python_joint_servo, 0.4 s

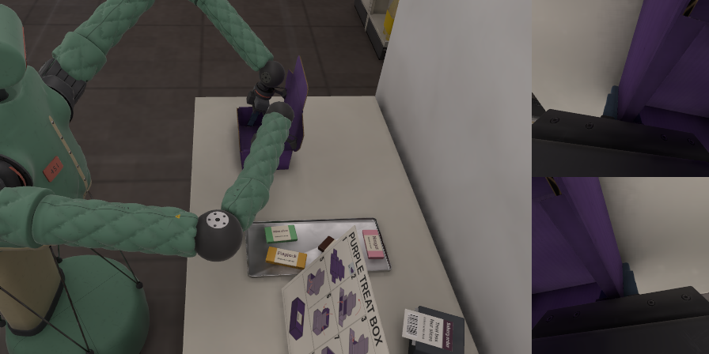R joints 88 5 -92 85 105 -94 71, 674 224 25, -32 -5 -95, 15 -99 0, 10. L joints -44 126 23 109 121 -72 37, 639 451 25, -31 -4 -95, 15 -99 0, 9. Torso joints 517. Base. Camera 727 -914 1103, -1 71 -71, 100 6 5
right.servo_j([1.532, 0.085, -1.600, 1.479, 1.840, -1.640, 1.245])
right.gripper.move(0.010)
left.servo_j([-0.769, 2.204, 0.397, 1.896, 2.114, -1.258, 0.651])
left.gripper.move(0.009)
torso.move(0.517)
base.move(0.000, 0.000, 0.000)

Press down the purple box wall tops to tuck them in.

right.servo_j([1.510, 0.077, -1.604, 1.453, 1.873, -1.658, 1.231])
right.gripper.move(0.009)
left.servo_j([-0.805, 2.213, 0.401, 1.874, 2.153, -1.283, 0.631])
left.gripper.move(0.008)
torso.move(0.515)
